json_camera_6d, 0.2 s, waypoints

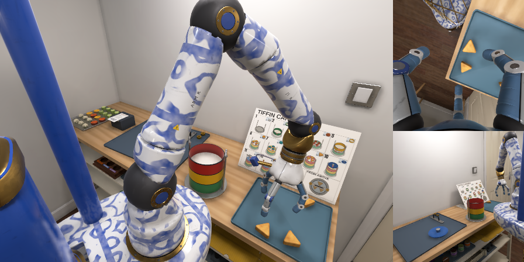R 235 212 590, -15 92 36, 71 -16 69, 104, tips 0 -65 147, 49 28 146, -51 30 147. Base. Camera 648, 0 -87 -50
{"arm": {"position": [0.235, 0.212, 0.590], "rotation": [-0.693, -0.357, 0.626, 0.706, -0.160, 0.690], "gripper": 0.104, "thumb": [0.000, -0.065, 0.147], "index": [0.049, 0.028, 0.146], "middle": [-0.051, 0.030, 0.147]}, "base": [0.000, 0.000, 0.000]}

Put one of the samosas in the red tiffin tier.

{"arm": {"position": [0.219, 0.260, 0.613], "rotation": [-0.674, -0.365, 0.643, 0.720, -0.125, 0.683], "gripper": 0.086, "thumb": [0.000, -0.057, 0.147], "index": [0.039, 0.022, 0.146], "middle": [-0.041, 0.024, 0.147]}, "base": [0.000, 0.000, 0.000]}
